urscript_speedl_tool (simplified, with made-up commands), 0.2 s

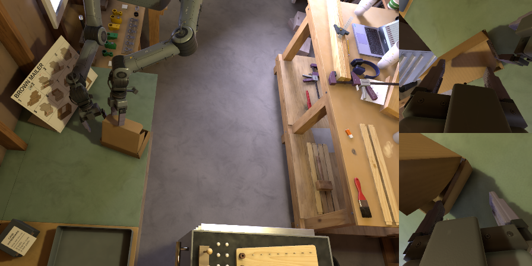R -346 1301 631, 31 89 -34, -91 17 -38, 94. L -229 1166 614, -9 88 -46, -52 35 78, 80. Base. Camera 2238, 13 89 43, 99 -15 0

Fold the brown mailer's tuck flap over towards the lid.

right: speedl(in_tool([0.016, -0.007, -0.023, -0.02, 0.03, 0.14]), a=5)
right: rq_move(0)
left: speedl(in_tool([0.085, -0.062, -0.067, -0.05, 0.07, 0.59]), a=5)
left: rq_move(40)
set_base([0.000, 0.000, 0.00])
